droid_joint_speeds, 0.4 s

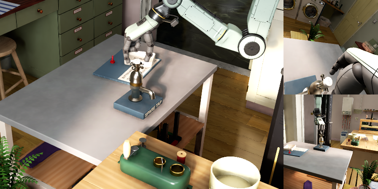R joints -33 0 122 12 -87 -16, 429 299 207, -1 0 -100, 61 80 -1, 33, tips 19 21 149, 20 92 150, 8 53 89, -13 48 80. Torso joints 830. Base. Camera -598 1517 1029, 54 -66 -52, -76 -65 5

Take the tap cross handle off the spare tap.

[0.00, -0.06, -0.12, 0.01, 0.18, -0.06, 0.81, -0.001, 0.012, 0.000, 0.001, -0.017, 0.000, 0.000, 0.000, 0.002, 0.000, 0.000, 0.000, 0.000, 0.000, 0.000, 0.000]
